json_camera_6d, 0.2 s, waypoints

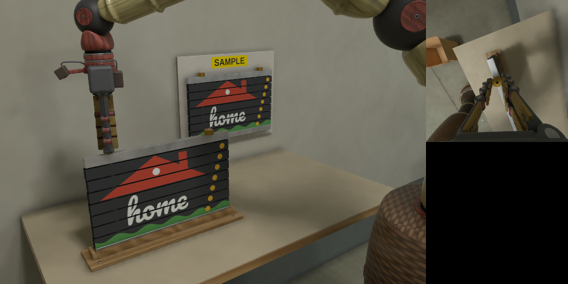R -245 1 879, 2 96 28, -29 -27 92, 23. Base. Camera 538, -2 -96 -29
{"arm": {"position": [-0.245, 0.001, 0.879], "rotation": [-0.958, 0.102, -0.267, -0.285, -0.266, 0.921], "gripper": 0.023}, "base": [0.000, 0.000, 0.000]}

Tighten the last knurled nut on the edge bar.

{"arm": {"position": [-0.244, 0.000, 0.878], "rotation": [-1.000, 0.008, 0.029, 0.025, -0.288, 0.957], "gripper": 0.038}, "base": [0.000, 0.000, 0.000]}
